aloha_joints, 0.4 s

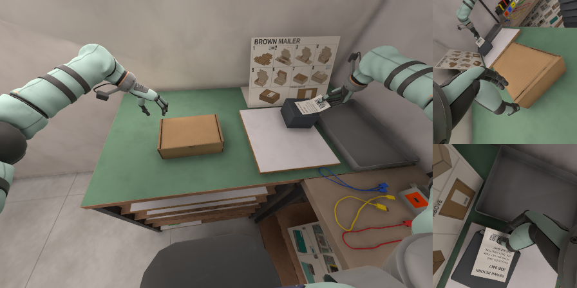R joints 78 78 -73 54 125 -85 132, 606 -531 117, 43 54 -73, -19 -73 -65, 0, tips 12 34 103, 18 40 104, 4 43 104. L joints 84 46 -62 59 145 -91 -41, 609 146 123, 0 -2 -100, 6 100 -2, 44, tips 13 -11 104, 18 -68 105, 4 -67 105. Torso joints 209. Base. Head -8 44. Camera 163 -14 501, 58 -10 -81, -14 -99 2
[1.472, 0.811, -1.079, 1.021, 2.531, -1.596, -0.721, 0.55, 0.013, -0.011, 0.104, 0.018, -0.068, 0.105, 0.004, -0.067, 0.105, 1.362, 1.370, -1.276, 0.946, 2.189, -1.480, 2.305, 0.00, 0.012, 0.034, 0.103, 0.018, 0.040, 0.104, 0.004, 0.043, 0.104, 0.209, 0.000, 0.000, 0.000, -0.138, 0.766]

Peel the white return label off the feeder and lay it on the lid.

[1.472, 0.808, -1.080, 1.016, 2.531, -1.597, -0.722, 0.55, 0.013, -0.011, 0.104, 0.018, -0.068, 0.105, 0.004, -0.067, 0.105, 1.434, 1.382, -1.258, 0.894, 2.228, -1.605, 2.316, 0.00, 0.017, 0.054, 0.093, 0.015, 0.024, 0.096, 0.004, 0.035, 0.099, 0.209, 0.000, 0.000, 0.000, -0.136, 0.767]
